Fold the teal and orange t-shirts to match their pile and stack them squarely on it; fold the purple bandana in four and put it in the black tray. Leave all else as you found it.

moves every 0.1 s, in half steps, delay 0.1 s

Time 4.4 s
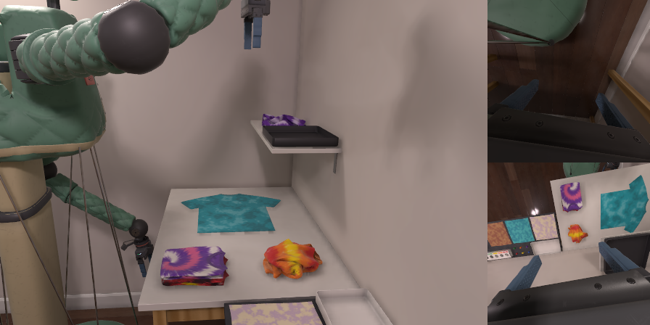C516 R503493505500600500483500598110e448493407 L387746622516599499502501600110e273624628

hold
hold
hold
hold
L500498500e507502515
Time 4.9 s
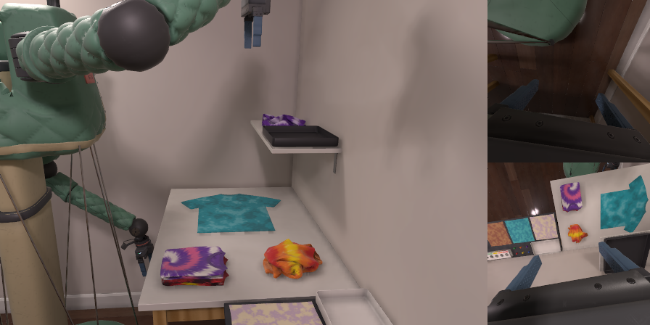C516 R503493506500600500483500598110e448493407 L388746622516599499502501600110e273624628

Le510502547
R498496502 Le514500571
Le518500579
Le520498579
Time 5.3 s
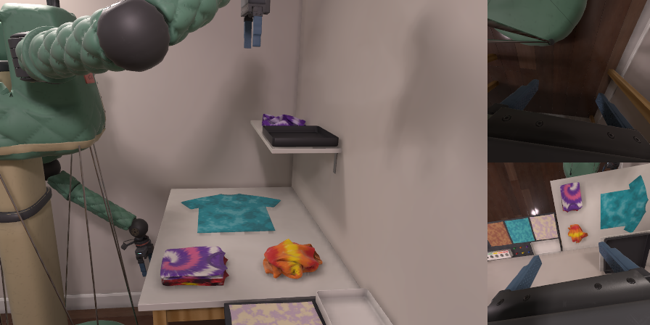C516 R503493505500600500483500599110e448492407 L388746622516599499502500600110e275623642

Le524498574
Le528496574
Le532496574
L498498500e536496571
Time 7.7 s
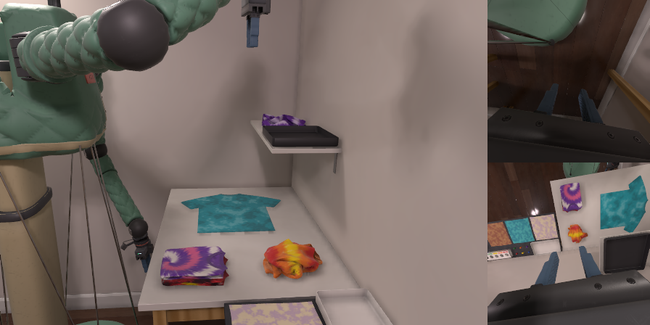C516 R503493505500600500483500599040e447493407 L388746621516599500502500600040e307616693

B500494500
B500486501
B500477501
R499500490 B500470500
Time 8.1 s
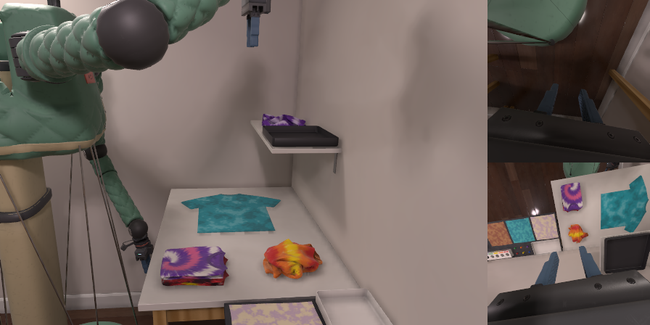C516 R503493503500600500483500598040e448493401 L388746618516599499502501600040e308616687

B500464500
B500457500
B500453500
B500449500
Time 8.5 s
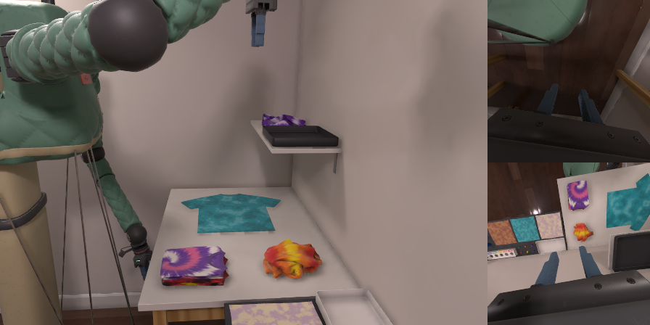C516 R507493485500600500483500598040e451493384 L391746601516599500502500600040e311616669

B500447500
B500448500
B500448499
B500450499
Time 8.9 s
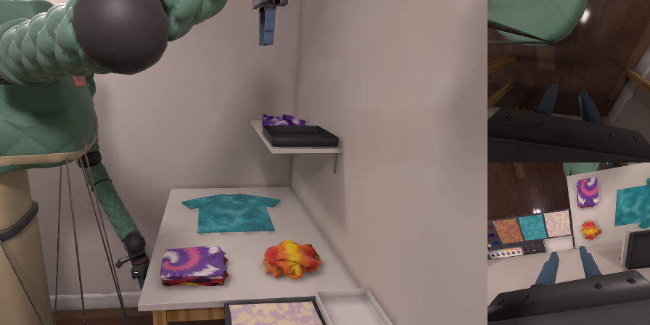C516 R511493463499600500483500598040e455493361 L395746578516599500502500600040e315616647

B500455500
B500458500
B500466500
B500473500
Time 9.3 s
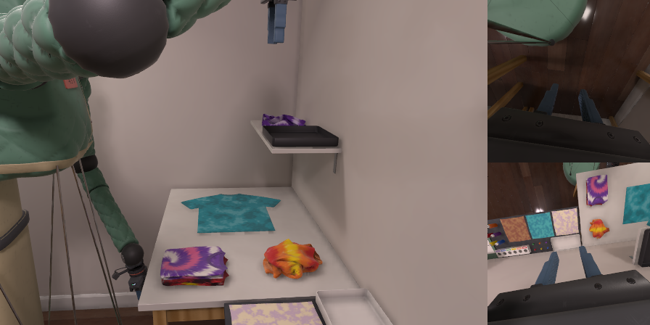C516 R514493443499600500483499599040e459492344 L399746559516599500502500600040e318616629

B500481500
B500488500
hold
hold
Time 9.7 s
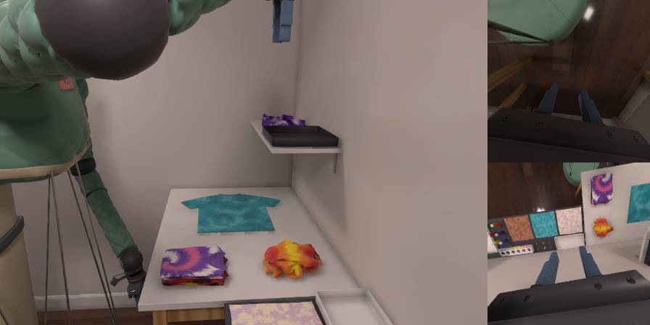C516 R515493437499600500483500598040e460492339 L400746553516599500502500600040e319616624

hold
hold
L500498498
hold
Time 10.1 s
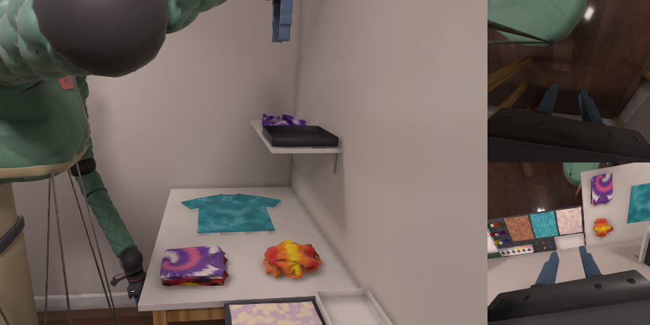C516 R515493437500600500483500598040e459493338 L400746553516599499502500600040e319616624

hold
hold
hold
R493508513500502500500e502492504 L496488506
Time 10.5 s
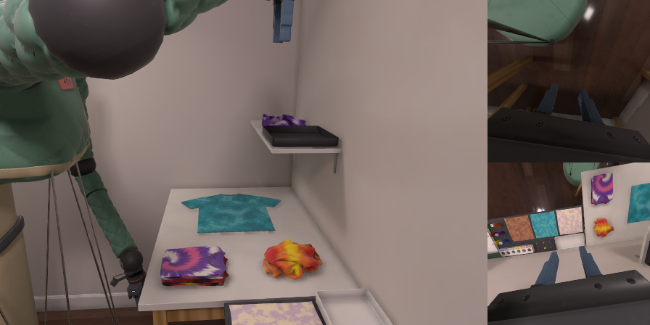C516 R515493437499600500483500598040e460493338 L400746553516599500502500600040e319616624

R488520521500506500500e496480498 L493476509500498500500
R482532531500510500500e496472500 L489462515500494500500
R479544540500514500500e496468500 L487454517500494500500
R476560550500518498500e505478508 L484440523500492500500
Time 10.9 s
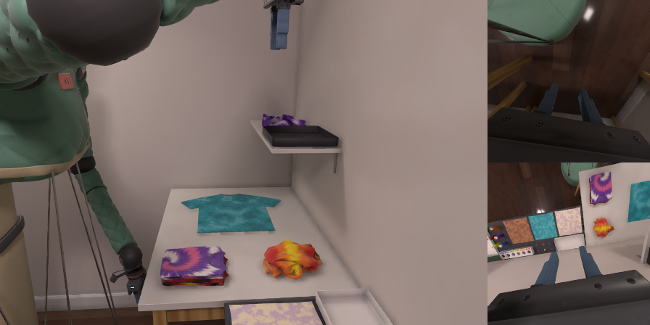C516 R513500442499600500488500599040e458487338 L398740555516599500499500600040e316613629

R474570558500520498500e517498517 L484430531500490500500
R473576564500520500500e528516524 L485430535500492502500
R473576564502522500500e530520528 L485430535500492502500
R473576566502522500500 L487428537500490500500
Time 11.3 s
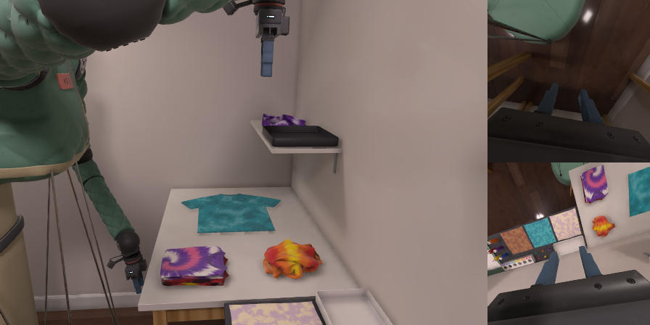C516 R508516454500600500503500600040e462488341 L395726562515599501493500600040e311604638

R473574562500520500500 L485430537498490500500
R471574564500520500500 L485430539500492502500
R471574562500522500500 L489430539500490502500
R471574564502522500500 L491430539500488500500
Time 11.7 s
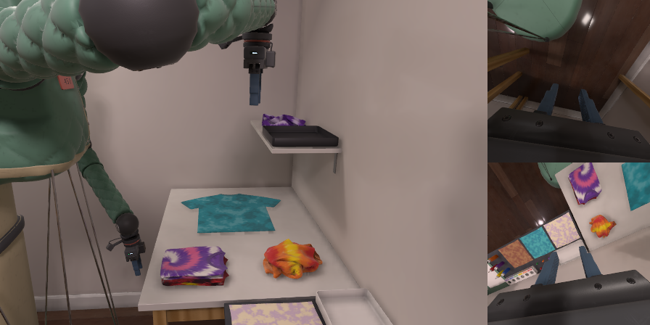C516 R503532468500600500519500598040e470494349 L392711570514599502486500599040e306594648

R473574562502520500500e538526545 L491432541498486500500e498448546
R473574560500520498500 L491430545498486502500
R471574562500522498500 L494424547498484502500
R471574562502522500500 L492424547498482502500
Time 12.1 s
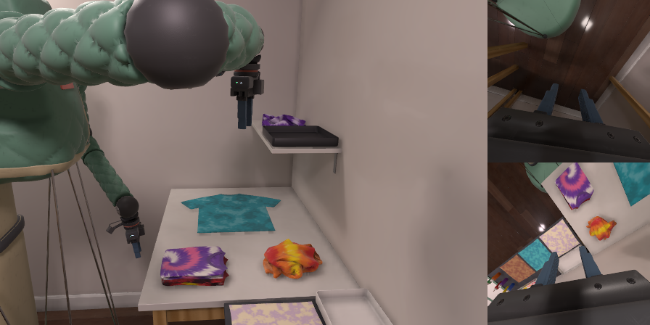C516 R497549482500600499535501594040e478500359 L391695579513599502475501597040e305581658

R473572560502520500500 L492426547498482502500
R471576562500522500500 L494426549498482502500
R473574560500522500500e535540561 L496432548498484502500
R472574558500520500500e533536564 L496438548498484502500
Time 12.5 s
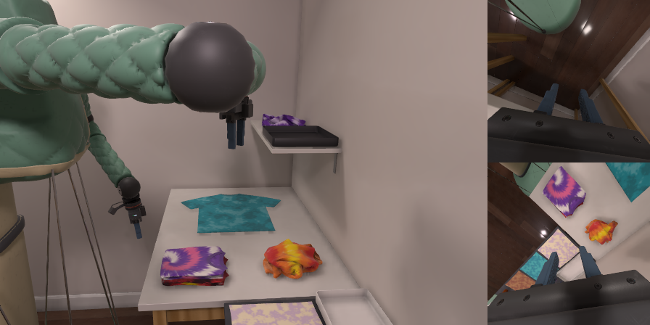C516 R491566496500600499550501587040e485508372 L390680590511599502463502593040e305565669

R473574560502520498500e529546566 L496444548498482502500
R473572560502520498500e525554568 L496456546496480502500
R473570562502522500500e524552570 L500460548498478502500
R471576560500522500500e524552572 L504470548498476502500
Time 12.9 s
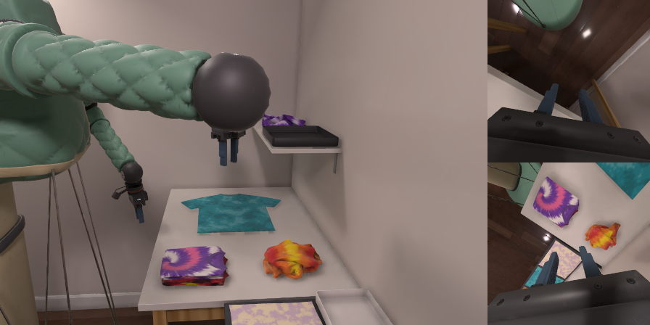C516 R486582510500600500563500578040e491518386 L389669601509600501450504586040e307549677

R471572560500520500500 L512472547498474502500
R473572562502520498500 L518474551498472502500
R473570560502518498500 L524476552498472502500
R471574562502520500500 L528476554498470502500
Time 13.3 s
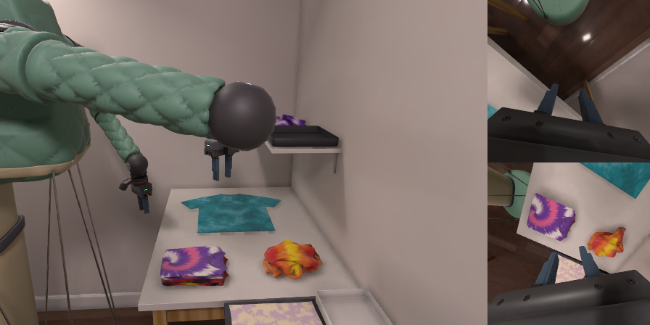C516 R480599524500600499574500567040e494530402 L393664612507600501433504574040e312537682

R473570562502520500500 L532480552498470502500
R473570560500520500500 L534482552498472502500
R471572562500520500500 L536484553498472502500
R471572564502520498500 L536486551498472502500
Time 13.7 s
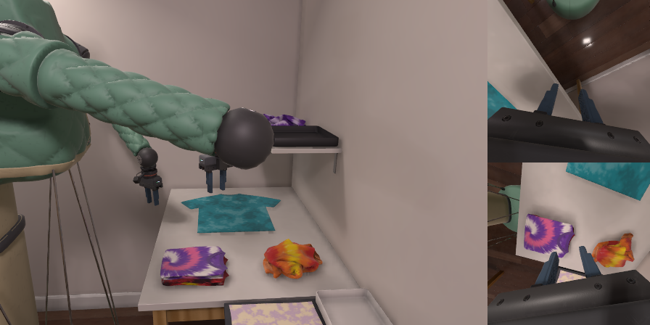C516 R474616538499600499584501555040e494543417 L400660624505600501419503558040e316530685

R473572564502520498500 L536490551498470502500
R473572562502520500500 L534494550498470502500
R473570560502520500500 L532498548500472502500
R473570562500520498500 L532502548500472500500
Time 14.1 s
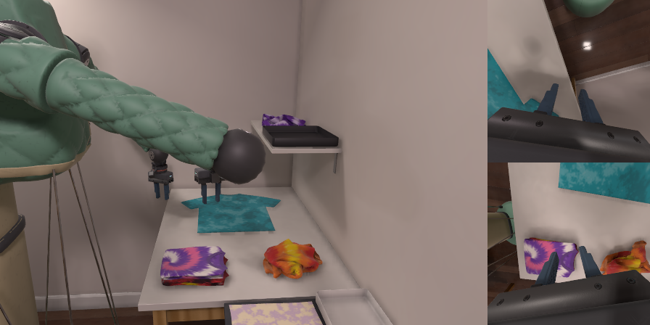C516 R469632552500600499591501541040e491556432 L408659635503600500408503538040e318530686

R471570564500520498500 L536504547500472500500
R473568562502520500500 L536508545500472502500
R471572564502520500500 L536512545500470502500
R473570564502520498500 L538514545500470502500
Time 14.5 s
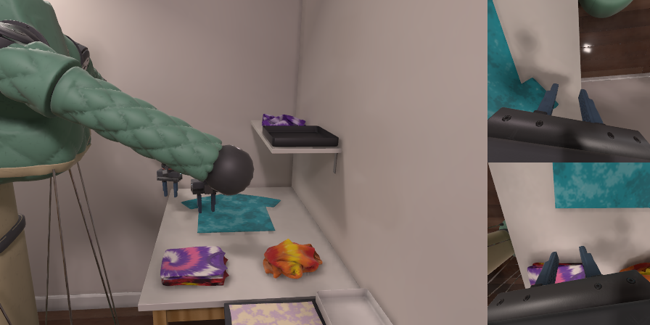C516 R463648567499600499596501527040e484568447 L416661646501600500402501518040e317537684

R473568564502520498500 L538518545500472500500
R476560556502516500500 L533518540500476500500
R479548544502514500500 L526514530500480502500
R485536533500510498500 L522510520500484500500
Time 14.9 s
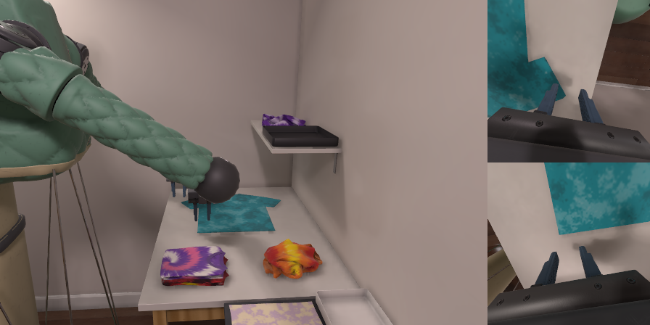C516 R458663580500600500599500514040e477577460 L424666656500600499400500498040e317548680

R490524521500506498500 L513508513502490500500
R495508510502504500500 L505502508502494500500
L500498500
hold
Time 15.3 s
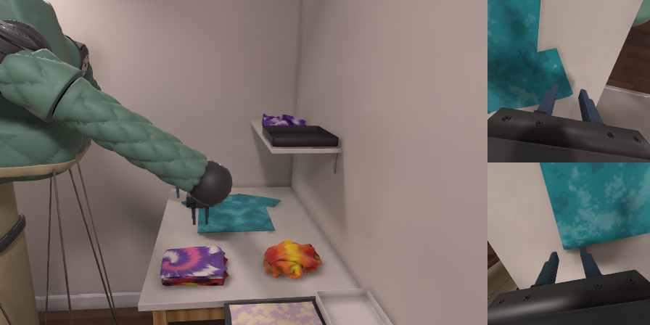C516 R456667585500600500600500509040e474580463 L427668659500600500400500491040e317551679

R498498498
hold
hold
R498496496 L496496498
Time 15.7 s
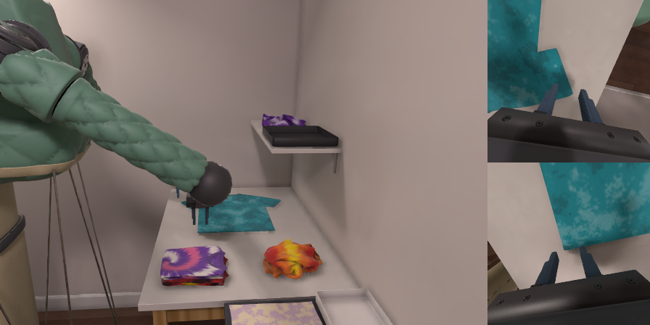C516 R456668585500600500600500509040e474580464 L427667659500600500400500491040e317551679

R498494496 L496494498
R498494496
hold
hold
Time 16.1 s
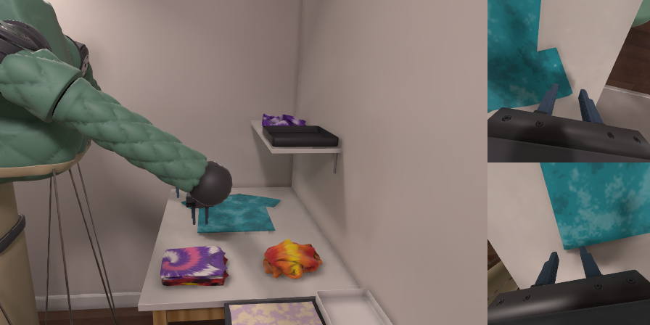C516 R456667584500600500600500509040e474579463 L426667659500600500400500491040e317551679

hold
R500500500 L498500500
R500504502 L500502502
R500508504 L500506504
R502510506 L500510506
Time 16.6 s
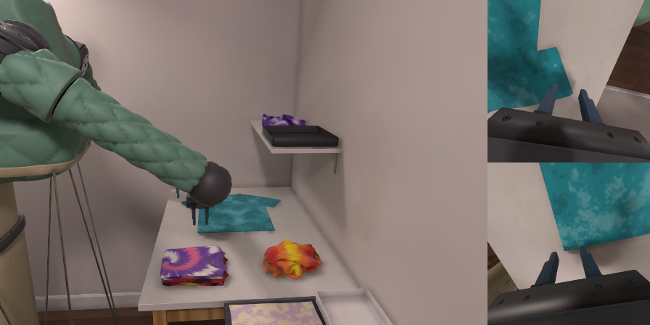C516 R456669585500600500600500509040e474580464 L427668659500600500400500491040e317552679

R502514506 L500514506
R500518506 L500516506
R500520504 L500518506
R500520500 L500518502
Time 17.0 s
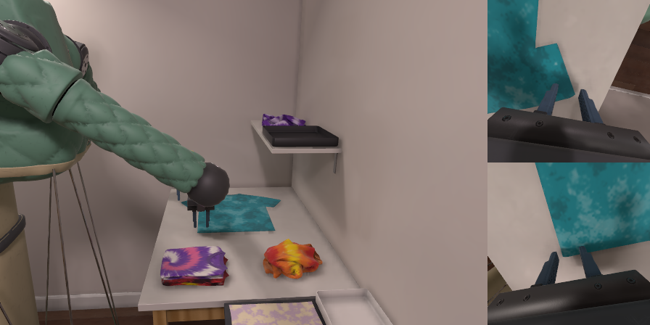C516 R457673587500600500600500509040e472582466 L427673661500600500400500491040e318556677

R500518498 L498516498
R500514498 L498514498
R500510498 L498510498
R498506496 L498506498
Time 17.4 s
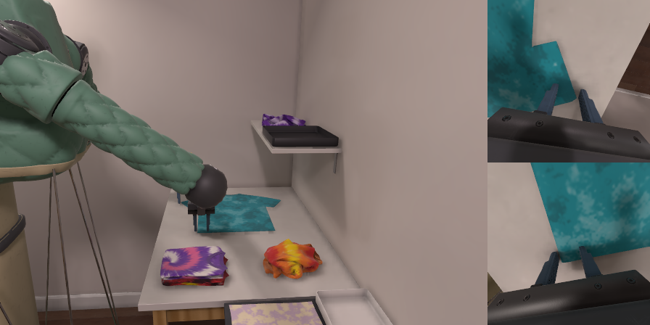C516 R457677587500600500600500509040e471583467 L427677661500600500400500491040e318559676

R498502496
hold
hold
R498502498500500500487 L498500498500500500487
hold
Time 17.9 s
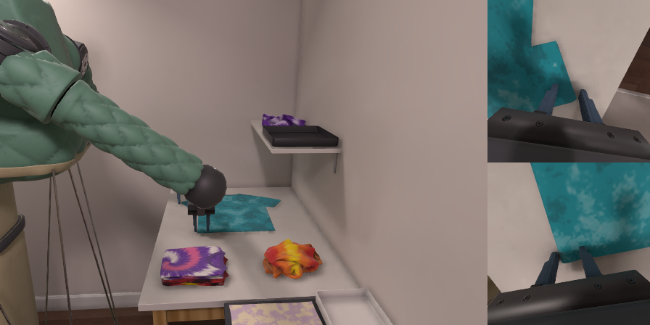C516 R457677587500600500600500509040e471583467 L427677661500600500400500491040e317559676

L498498498
hold
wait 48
R498500496500500502490 L496498498500500502490
R498500496500500502490 L496498498500500502490
